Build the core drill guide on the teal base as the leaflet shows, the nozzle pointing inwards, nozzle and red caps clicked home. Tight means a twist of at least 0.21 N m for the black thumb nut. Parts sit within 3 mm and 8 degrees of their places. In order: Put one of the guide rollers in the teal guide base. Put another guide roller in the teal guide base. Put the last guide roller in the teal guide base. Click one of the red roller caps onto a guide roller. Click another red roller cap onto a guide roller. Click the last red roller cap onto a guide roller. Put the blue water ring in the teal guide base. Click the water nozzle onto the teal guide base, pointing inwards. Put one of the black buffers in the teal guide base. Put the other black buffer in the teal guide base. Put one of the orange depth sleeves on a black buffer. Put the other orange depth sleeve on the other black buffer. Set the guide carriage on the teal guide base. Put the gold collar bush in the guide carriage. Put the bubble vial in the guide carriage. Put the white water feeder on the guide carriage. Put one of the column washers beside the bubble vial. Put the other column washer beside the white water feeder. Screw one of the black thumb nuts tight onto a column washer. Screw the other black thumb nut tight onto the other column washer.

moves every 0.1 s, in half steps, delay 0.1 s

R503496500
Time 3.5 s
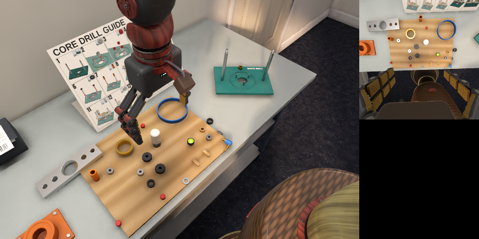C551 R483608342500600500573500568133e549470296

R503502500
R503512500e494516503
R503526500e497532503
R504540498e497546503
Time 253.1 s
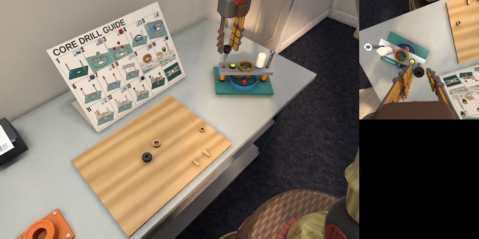C551 R537630441500600500416500446043e559522344

R500496497500388500500
R500496497500384500500
R500496497500384500500
R500496497500384500500
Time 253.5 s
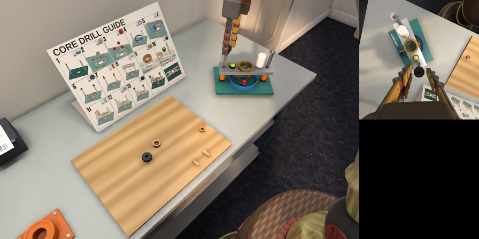C551 R537630441500600500481500402043e559522344

R500496497500382500500
R500496497500382500500
R500496497500384500500
R500496497500384500500
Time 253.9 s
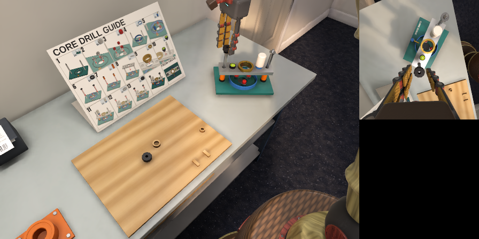C551 R537630441500600500560500420043e559522344

R500496497500384500500
R500496497500384500500
R500496497501384499500
R500496497501384499500
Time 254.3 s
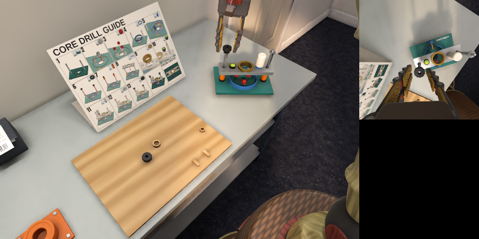C551 R537630441500600500600500501043e559522344

R500496497500384500500
R500496497499384499500
R500498497500382500500
R500496497500382500500
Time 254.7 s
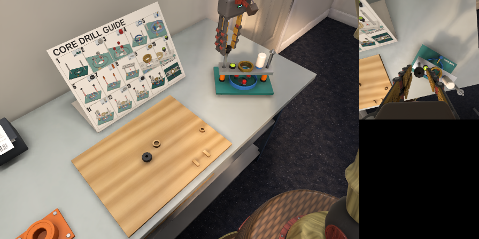C551 R537630441500600500566500575043e559522345

R501496496500384500500
R500496497500384500500
R500496497500384500500
R500496497500384500500
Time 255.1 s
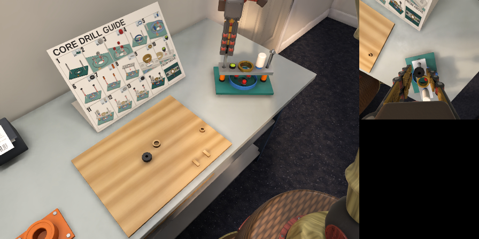C551 R537630441500600500490500599043e559522345

R500496497500384500500
R500496497501384501500
R500496497501384501500
R500496497500384500500
